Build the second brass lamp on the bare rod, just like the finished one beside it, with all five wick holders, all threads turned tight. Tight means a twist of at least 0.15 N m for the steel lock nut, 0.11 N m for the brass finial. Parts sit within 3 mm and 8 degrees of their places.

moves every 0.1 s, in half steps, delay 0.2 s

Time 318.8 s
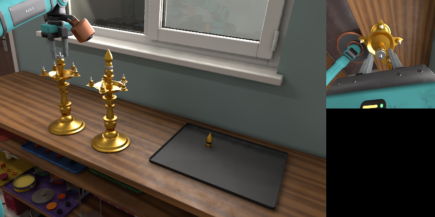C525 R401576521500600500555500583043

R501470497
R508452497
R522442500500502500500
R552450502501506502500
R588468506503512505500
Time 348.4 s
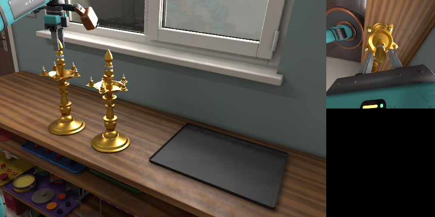C525 R401568521500600500483500599044

R501498498500468500460
R499498497502540501460
R499498497502594501469
R499498497500628500500
R499498497500642500500
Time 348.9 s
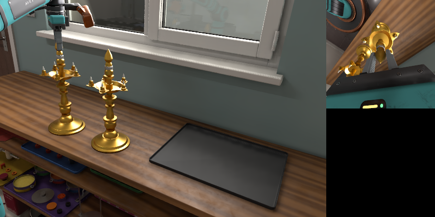C525 R401568521500600500476500597030

R498498498500644500500
R500498498500644500500
R499498498500614500500
R499498498502570499514
R499496498502502499500
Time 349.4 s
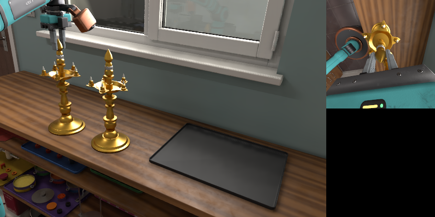C525 R401568521500600500560500580030

R499496499500436500500
R500498497500388500500
R500498497500364500500
R501498497500358500500
R499498496502358499500
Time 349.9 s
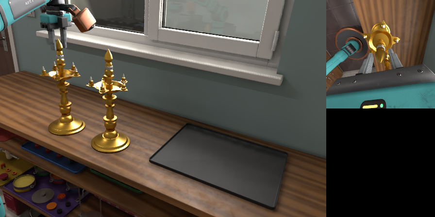C525 R401568521500600500527500596044

R498498498502364500500
R498498498502402500500
R499498497500454500460
R501498498500526500460
R501498498500586500470
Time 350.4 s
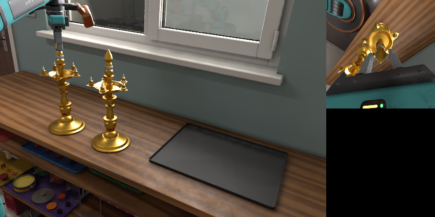C525 R401568521500600500449500586030

R501498498500624500500
R501498498500640500500
R500498498500642500500
R500498498500644500500
R500498498500622500500
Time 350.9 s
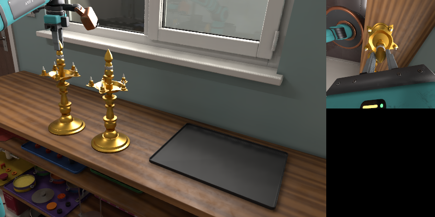C525 R401568521500600500522500597030

R501498497500580500500
R500498497500518500514
R500498497500448500500
R500498497500396500500
R499498498500368500500
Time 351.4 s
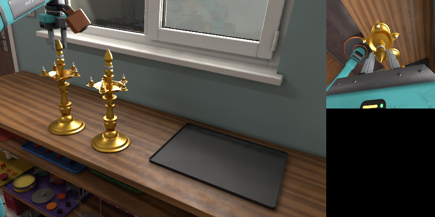C525 R401568521500600500563500578044

R499498498500358500500
R499498498502358499500
R500498498502360500500
R500498496502394500500
R499498498500440500460
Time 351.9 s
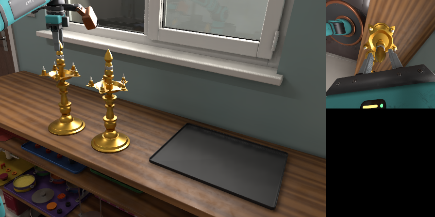C525 R401568521500600500463500593044

R499498497500512500460
R499498497501574498467
R499498497501620498500
R499498497500638500500
R499498498500644500500
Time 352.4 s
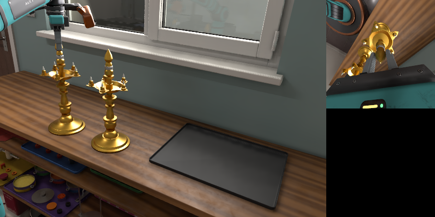C525 R401568521500600500488500599029

R500498498500644500500
R500498498500630500500
R499498498500588500500
R499498498500532500514
R499498498500460500500
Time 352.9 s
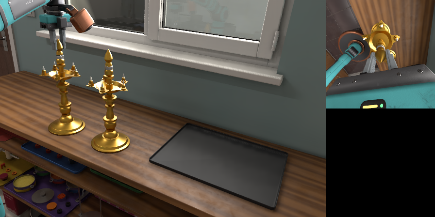C525 R401568521500600500566500575029

R499498499500406500500
R500498497500372500500
R501498497502360499500
R501498497502356499500
R500498498502356500500
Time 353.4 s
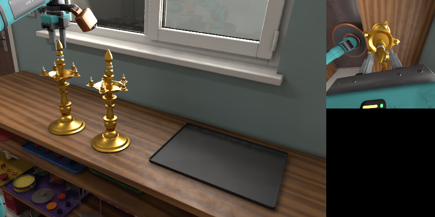C525 R401568521500600499516501599043

R498498498500384500500
R499498498500430500460
R499498497500498500460
R499498497502564501460
R499498497502612501500
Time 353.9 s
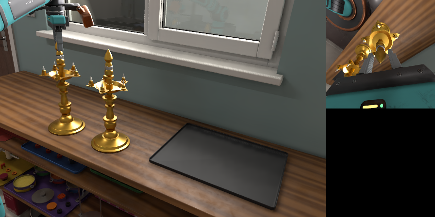C525 R401568521500600500449500586030

R499498497500636500500
R501498498500644500500
R500498498502644500500
R500498498500636500500
R499498498500598500500
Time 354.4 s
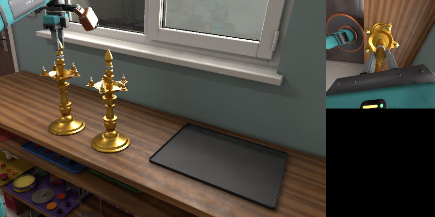C525 R401568521500600500543500590030

hold
hold
R500498497501504499500
hold
hold
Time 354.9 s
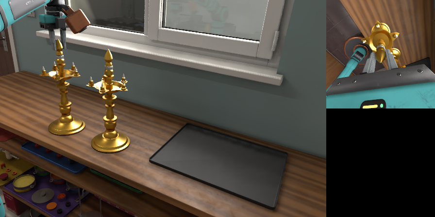C525 R401568521500600500570500571030

hold
R500498497501454499514
R500498497501410499500
R499498499501372499500
R499498498500360500500
R499498498500358500500
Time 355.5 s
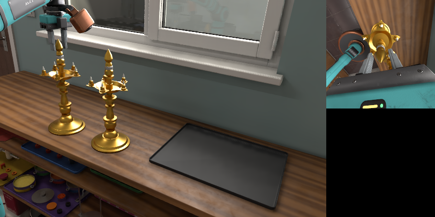C525 R401568521500600500529500596044

R500498498500356500500
R500498498502378500500
R500496498502420500500
R499498497502484501460
R499498497500552500460
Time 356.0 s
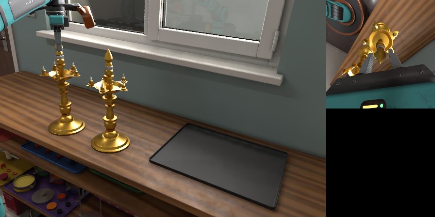C525 R401568521500600500451500587044

R499498497500604500460
R499498497500632500490
R499498498500642500490
R500498498500642500490
R500498498500640500500
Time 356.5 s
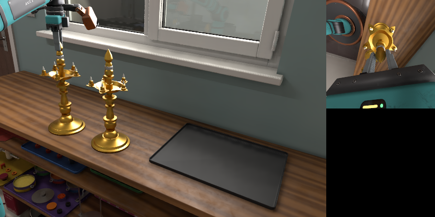C525 R401568521500600500520500598030

R499498498500606500500
R499498498500560500514
R500498497500488500500
R500498497500426500500
R500498497500382500500
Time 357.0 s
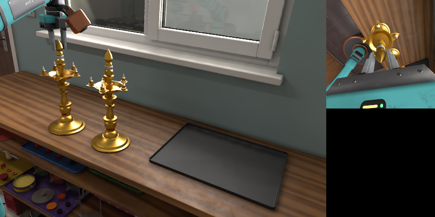C525 R401568521500600500568500574044

R499498498500362500500
R499498498500356500500
R500498498502356500500
R500498498502370500500
R498498498502412500500
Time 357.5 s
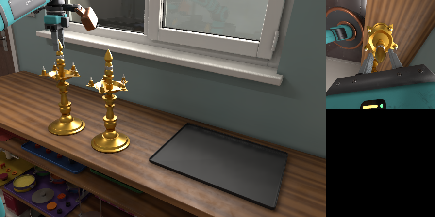C525 R401568521500600500473500596044

R499498497500468500460
R499498497500540500460
R499498497500594500460
R499498497501628498500
R501498498500640500500
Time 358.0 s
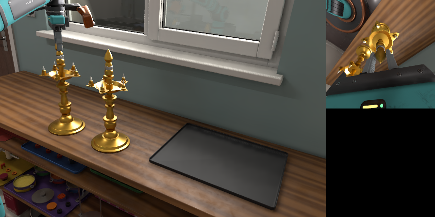C525 R401568521500600500467500594030

R500498498500644500500
R500498498500644500500
R499498498500614500500
R499498498500570500513
R500498497500502500500
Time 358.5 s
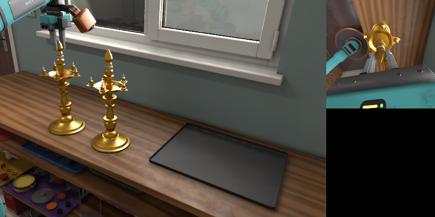C525 R401568521500600500560500580030

R500498497500436500500
R500498497500388500500
R499498498500364500500
R499498498502358499500
R499496498502356499500
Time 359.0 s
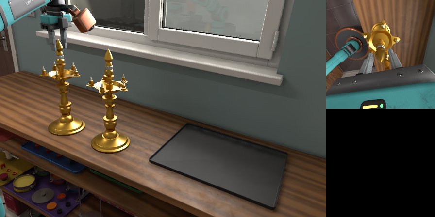C525 R401568521500600499527501596043

R500496496502364500500
R498498498500402500500
R499498497500454500460
R499498497500526500460
R499498497502586501468
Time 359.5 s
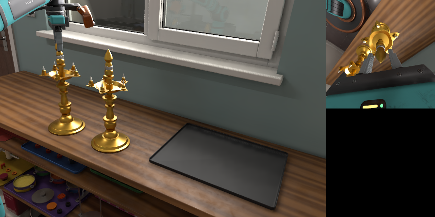C525 R401568521500600500448500586032

R499498497500624500500
R501498498500640500500
R500498498500644500500
R500498498500644500500
R500498498500622500500
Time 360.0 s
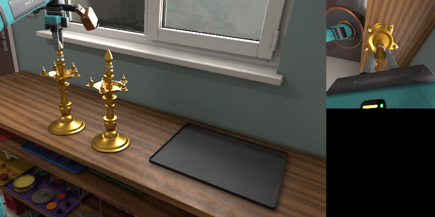C525 R401568521500600500522500597030

R499498498500580500500
R500498497500518500514
R500498497501448499500
R500498497501396499500
R499498498502368499500
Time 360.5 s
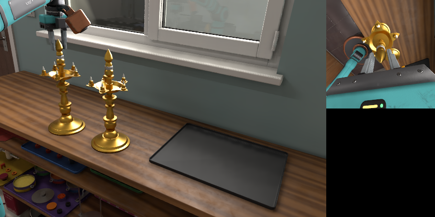C525 R401568521500600500557500582044

R499498498500358500500
R499498498500358500500
R500498498500360500500
R500498498502394500500
R499498498502440501460
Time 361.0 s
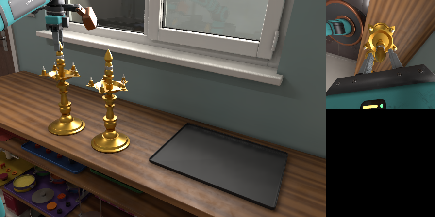C525 R401568521500600500472500596044

R499498497500512500460
R499498497500574500461
R499498497500620500500
R499498497500638500500
R498498498500644500500
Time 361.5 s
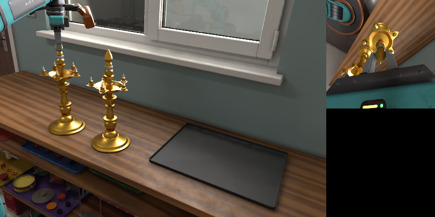C525 R401568521500600500478500597030

R500498498500644500500
R500498498500630500500
R499498498500588500500
R499498498500532500513
R499498498500460500500
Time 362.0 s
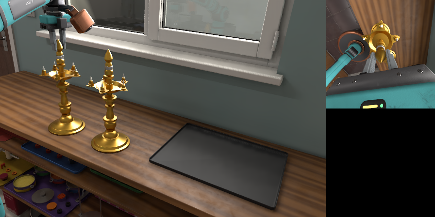C525 R401568521500600500566500575030

R500498497500406500500
R500498497500372500500
R501498497500360500500
R499498498500356500500
R500498498502356500500
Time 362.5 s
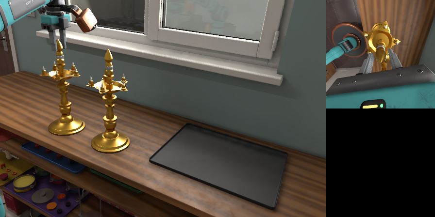C525 R401568521500600500516500599043

R498496498502384500500
R499496498502430501460
R499498497500498500460
R499498497500564500468
R499498497500612500500
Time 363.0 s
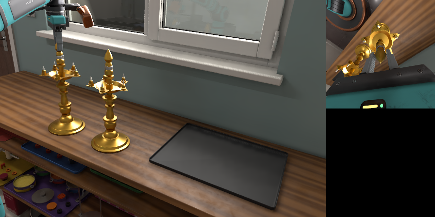C525 R401568521500600500449500586030

R499498497501636498500
R501498498500642500500
R500498498500644500500
R500498498500636500500
R499498498500598500500
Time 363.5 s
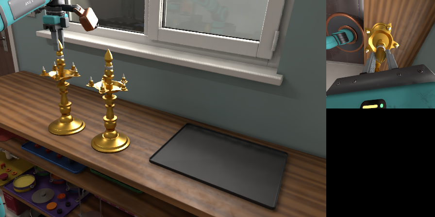C525 R401568521500600500534500594030

R501498497500554500500
R500498497500470500500
hold
hold
hold
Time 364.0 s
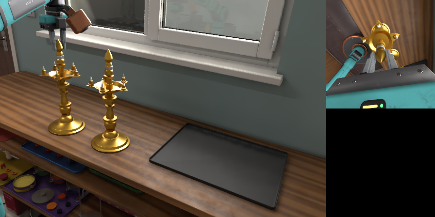C525 R401568521500600500558500582030

hold
R499498498500512500500
R499498498500526500500
R499498498500538500500
R500498497500540500500
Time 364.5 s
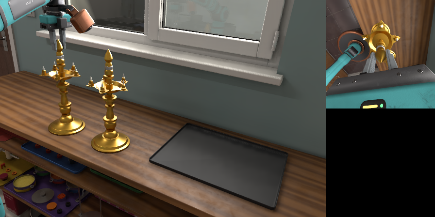C525 R401568521500600500558500582030

R500498497500530500500
hold
hold
hold
hold
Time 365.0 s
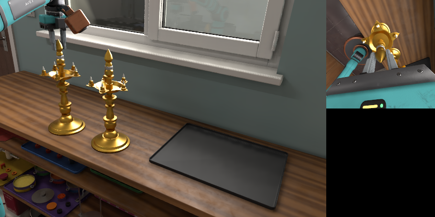C525 R401568521500600500571500571030

R499498499500504500521
hold
hold
hold
R500488497
R500468497
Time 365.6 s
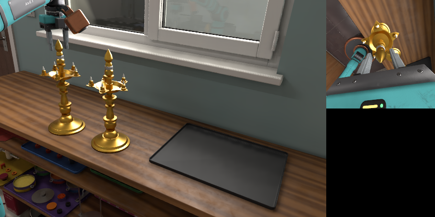C525 R401568521500600500572500570051

R500442494
R498416487
R497418466
R492442436
R486480405500502500500
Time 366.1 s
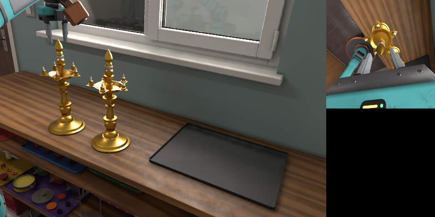C525 R401556519500600500572500570051

R477512380
R472532370
R470540366500500500500
R472540379
R476532403
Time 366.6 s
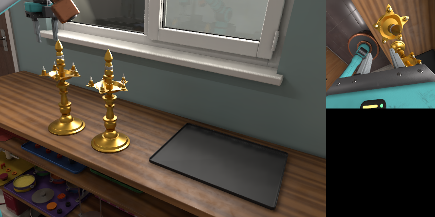C525 R396558497500600500572500569051

R483522437
R491510466
hold
hold
hold
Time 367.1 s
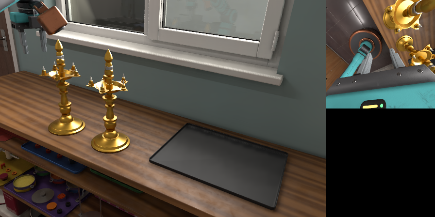C525 R393563484500600500572500569051

hold
hold
hold
hold
hold
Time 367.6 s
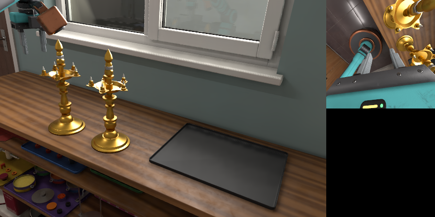C525 R393563484500600500572500569051

hold
hold
hold
hold
hold
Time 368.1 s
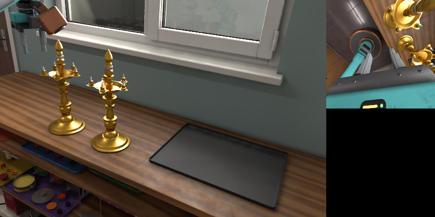C525 R393563484500600500572500569051

done
